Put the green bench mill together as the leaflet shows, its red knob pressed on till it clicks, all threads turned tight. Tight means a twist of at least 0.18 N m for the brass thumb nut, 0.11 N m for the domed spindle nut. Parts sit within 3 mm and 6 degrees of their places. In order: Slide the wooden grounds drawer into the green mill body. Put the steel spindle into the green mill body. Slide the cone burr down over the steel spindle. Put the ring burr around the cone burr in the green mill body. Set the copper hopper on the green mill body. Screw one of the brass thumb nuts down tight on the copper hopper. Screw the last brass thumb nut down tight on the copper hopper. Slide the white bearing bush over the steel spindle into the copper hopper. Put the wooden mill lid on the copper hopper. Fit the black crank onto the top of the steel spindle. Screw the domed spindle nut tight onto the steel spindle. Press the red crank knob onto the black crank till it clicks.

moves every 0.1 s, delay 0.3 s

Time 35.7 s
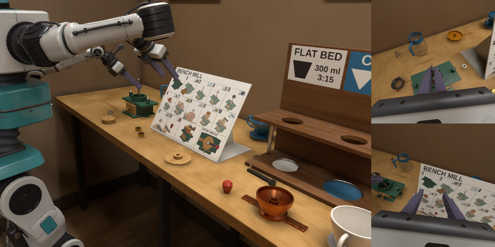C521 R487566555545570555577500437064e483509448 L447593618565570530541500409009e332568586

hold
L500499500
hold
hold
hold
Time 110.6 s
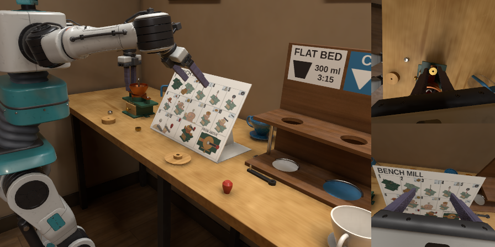C521 R513566533557571542560500420114e483515429 L432600633500600500543500590032e358528621

L500500500500509500500
L500500500500532500500
L500500500500550500500
L500500500500556500500
L500500500500557500500
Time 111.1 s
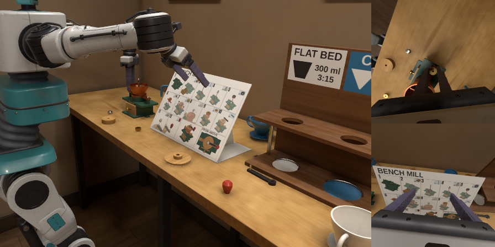C521 R513565533557571542560500420114e483515429 L432600633500600500525500597025e358528621

L500500500500558500500
L500500500500558500500
L501500500500557500500
L501500500500557500500
L501500500500557500500
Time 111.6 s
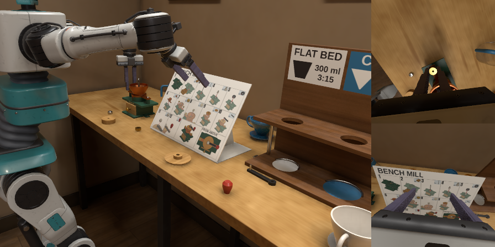C521 R513565533557571542560500420114e483515429 L432600633500600500596500528025e358529621

L501500500500557500500e500496500
L501500500500558500500
L501500500500558500500
L501500500500557500500
L501500500500557500500
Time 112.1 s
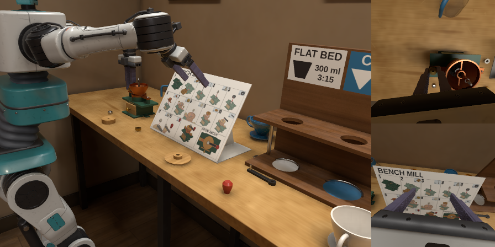C521 R513565533557571542560500420114e483515429 L432600633500600500569500428025e358528621

L501500500500558500500
L501501499499558500500
L501501499499557500500
L501501499499557500500
L501501499499558500500
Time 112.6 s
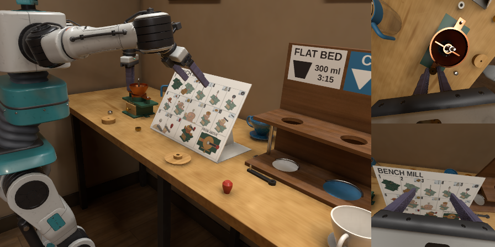C521 R513565533557571542560500420114e483515429 L432600633500600501467501406025e358529621

L501501499499558500500
L501501499499557500500e501496500
L501501499500557500500
L501501499500558500500
L501501499500558500500
